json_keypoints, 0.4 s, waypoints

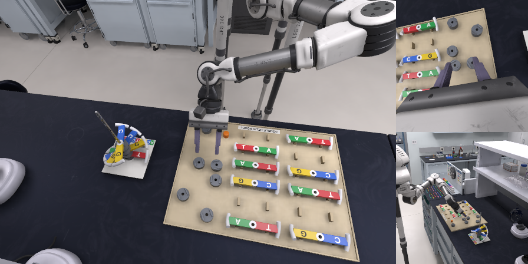R 716 -135 98, 63 2 -77, 5 -100 1, 49. Base. Camera 1009 -79 668, -52 -14 -84, -17 98 -6
{"arm": {"points": [640.2, -137.2, 191.0, 714.8, -100.4, 97.9, 718.1, -169.1, 98.8]}, "base": [0.0, 0.0, 0.000]}

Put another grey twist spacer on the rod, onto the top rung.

{"arm": {"points": [654.4, -102.2, 166.3, 730.8, -67.6, 73.9, 732.3, -136.4, 74.9]}}
